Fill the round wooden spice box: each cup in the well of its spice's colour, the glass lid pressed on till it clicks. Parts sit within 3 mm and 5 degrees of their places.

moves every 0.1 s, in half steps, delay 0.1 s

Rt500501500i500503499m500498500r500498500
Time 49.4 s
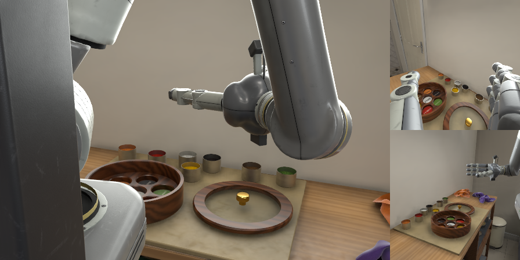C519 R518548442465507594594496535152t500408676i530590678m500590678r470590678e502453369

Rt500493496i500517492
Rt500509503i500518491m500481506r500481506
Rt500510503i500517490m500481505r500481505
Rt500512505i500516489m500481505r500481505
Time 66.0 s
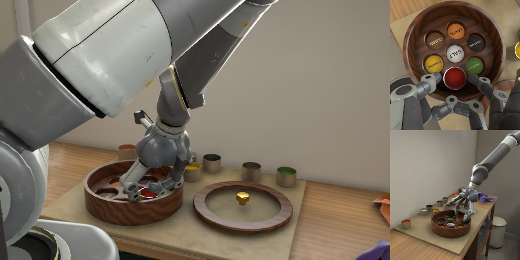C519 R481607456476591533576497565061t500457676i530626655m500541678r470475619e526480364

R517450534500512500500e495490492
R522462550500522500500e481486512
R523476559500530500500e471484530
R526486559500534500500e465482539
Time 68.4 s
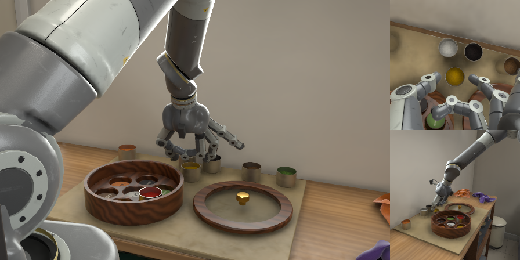C519 R502606500509591540599496485061t500457676i530626655m500541678r470475619e503482395

R500526500
R500520500
R500514500
hold
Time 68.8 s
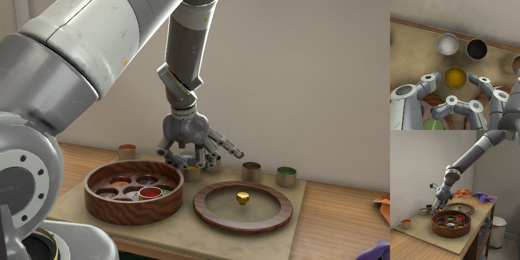C519 R502611501509591540599497485061t500457676i530626655m500541678r470475619e502484397

hold
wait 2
Rt500508500m500491500
hold
hold
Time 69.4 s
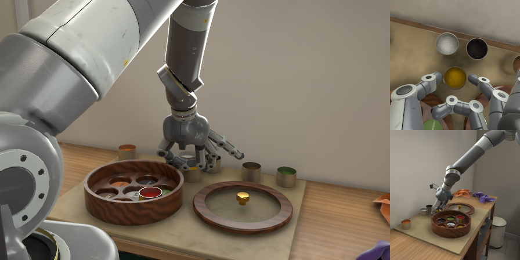C519 R502612500509591540599497485055t500460676i530626655m500538678r470475619e502485398

Rm500497500
Rt500504500m500497500
Rt500506500m500495499
Rt500507499m500493498
R500500500t500508499m500492498
Rt500508498m500491497
Rt500508497m500489497
hold
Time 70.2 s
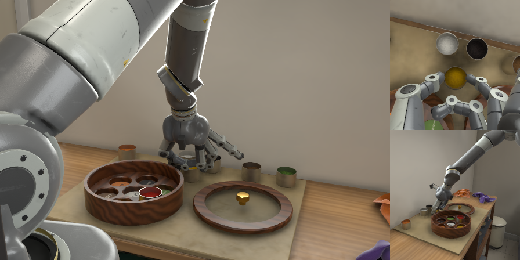C519 R502612500509591540599497485046t500465676i530626655m500534678r470475619e502485398

hold
R500486500
R499468498
R495448492500502500500
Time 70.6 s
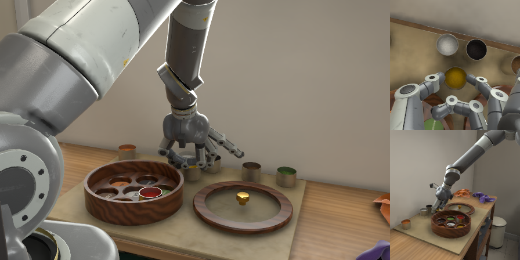C519 R502610501509591540599496485045t500466675i530626655m500534678r470475619e502484397

R486432485e493460467
R471424469500504500500e482446457
R461428449500508500500e465436451
R448442436500510500500e453434452
